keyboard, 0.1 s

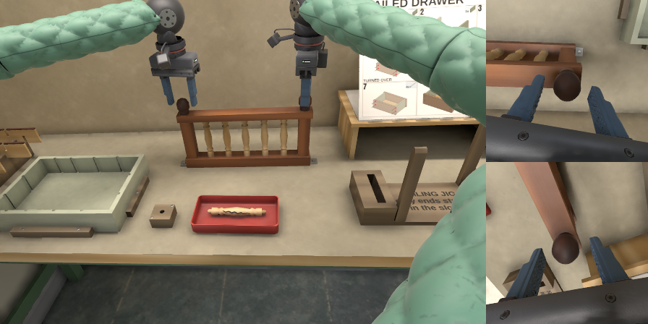R 133 352 751, 0 100 0, 22 0 98, 56. L -187 352 773, 0 100 0, -97 0 26, 56. Camera 1360, -4 59 81, 100 7 0

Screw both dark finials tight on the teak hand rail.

R> r16 s4 L> r16 s4
